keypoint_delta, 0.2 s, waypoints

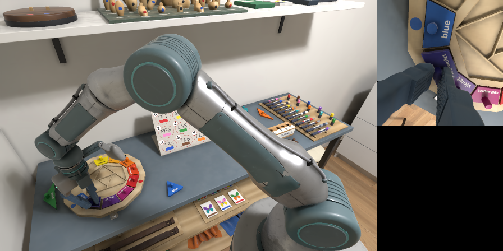R -307 601 402, 11 99 -4, 66 -4 75, 11. Base. Camera 1467, 0 59 80, 100 -1 0

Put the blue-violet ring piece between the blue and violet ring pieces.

R500502500502501504497501496 B500500500
